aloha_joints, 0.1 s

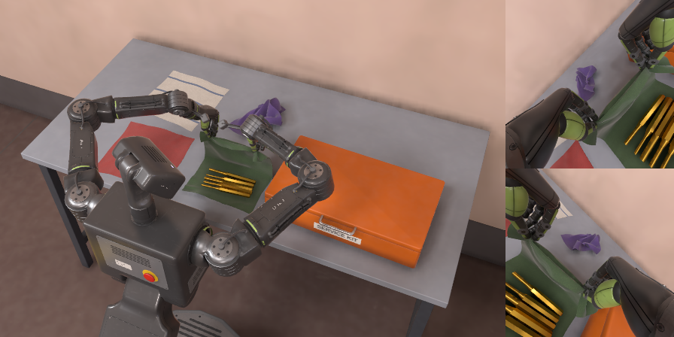R joints 105 31 -102 97 71 -62 62, 558 -67 149, -1 4 -100, 98 21 0, 0, tips 13 40 124, 20 50 125, 4 46 123, -13 47 122, -27 49 109. L joints 101 38 -96 96 75 -60 49, 563 101 146, -3 -7 -100, -95 30 1, 0, tips 14 -38 124, 23 -51 125, 5 -50 125, -12 -47 122, -28 -49 109. Torso joints 338. Base. Camera -691 -660 1562, 61 29 -74, 41 -91 -2
[1.756, 0.657, -1.684, 1.680, 1.301, -1.045, 0.852, 0.00, 0.014, -0.038, 0.124, 0.023, -0.051, 0.125, 0.005, -0.050, 0.125, -0.012, -0.047, 0.122, -0.028, -0.049, 0.109, 1.834, 0.541, -1.772, 1.693, 1.244, -1.088, 1.078, 0.00, 0.013, 0.040, 0.124, 0.020, 0.050, 0.125, 0.004, 0.046, 0.123, -0.013, 0.047, 0.122, -0.027, 0.049, 0.109, 0.338, 0.000, 0.000, 0.000]

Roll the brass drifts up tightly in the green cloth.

[1.749, 0.647, -1.683, 1.656, 1.305, -1.040, 0.836, 0.00, 0.018, -0.065, 0.113, 0.020, -0.037, 0.119, 0.005, -0.044, 0.122, -0.012, -0.047, 0.122, -0.028, -0.049, 0.109, 1.827, 0.533, -1.771, 1.673, 1.245, -1.082, 1.066, 0.00, 0.018, 0.066, 0.113, 0.019, 0.036, 0.119, 0.005, 0.044, 0.121, -0.013, 0.047, 0.122, -0.027, 0.049, 0.109, 0.338, 0.000, 0.000, 0.000]
